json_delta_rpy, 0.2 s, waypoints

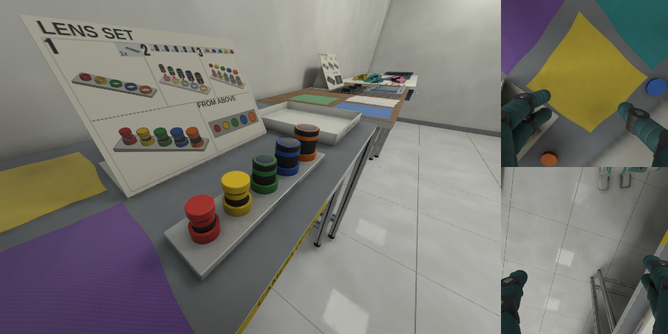R 412 -295 254, 1 0 -100, 0 100 0, 126, tips 0 -75 146, 12 74 147, -12 74 147. L 235 519 199, 0 -1 -100, -30 95 -1, 76, tips 0 47 146, 12 -46 146, -12 -45 147. Base. Head 20 32. Camera 189 31 209, 80 29 -53, 34 -94 0

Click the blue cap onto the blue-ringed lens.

{"right": {"position": {"x": 0.2, "y": -0.1, "z": 0.6}}, "left": {"position": {"x": -9.9, "y": 41.1, "z": -11.8}, "rotation": {"roll": 0.2, "pitch": 0.0, "yaw": 5.7}, "thumb": {"thumb_x": 0.0, "thumb_y": 0.3, "thumb_z": 0.0}, "index": {"index_x": 0.0, "index_y": -0.4, "index_z": -0.2}, "middle": {"middle_x": 0.0, "middle_y": -0.4, "middle_z": 0.0}}, "head": {"pan": -0.1, "tilt": 0.0}}
